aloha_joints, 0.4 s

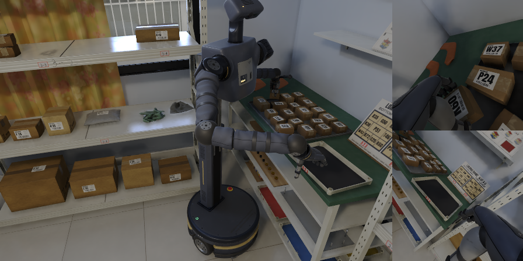R joints 55 49 -59 85 103 -62 -56, 559 -194 246, 3 13 -99, 23 96 14, 96, tips 15 -12 123, 21 106 124, 4 106 125, -13 107 122, -28 104 102. L joints -49 20 67 86 19 -61 62, -59 736 99, -1 1 -100, 41 -91 -1, 68, tips 16 -4 125, 21 -88 125, 4 -88 125, -13 -87 122, -28 -90 109. Torso joints 873. Base. Camera 806 -1077 940, -60 61 -52, 73 68 -4
[-0.854, 0.344, 1.162, 1.509, 0.332, -1.065, 1.077, 0.71, 0.016, -0.004, 0.125, 0.021, -0.088, 0.125, 0.004, -0.088, 0.125, -0.013, -0.087, 0.122, -0.028, -0.090, 0.109, 0.957, 0.848, -1.031, 1.475, 1.804, -1.083, -0.980, 1.00, 0.015, -0.012, 0.123, 0.021, 0.106, 0.124, 0.004, 0.106, 0.125, -0.013, 0.107, 0.122, -0.028, 0.104, 0.102, 0.873, 0.000, 0.000, 0.000]

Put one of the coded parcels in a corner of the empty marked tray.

[-0.873, 0.254, 1.118, 1.833, 0.283, -1.233, 1.125, 0.56, 0.015, -0.019, 0.124, 0.021, -0.080, 0.125, 0.004, -0.083, 0.124, -0.012, -0.085, 0.121, -0.028, -0.091, 0.109, 0.956, 0.848, -1.031, 1.474, 1.804, -1.082, -0.981, 1.00, 0.015, -0.012, 0.123, 0.021, 0.106, 0.124, 0.004, 0.106, 0.125, -0.013, 0.107, 0.122, -0.028, 0.104, 0.102, 0.873, 0.000, 0.000, 0.000]
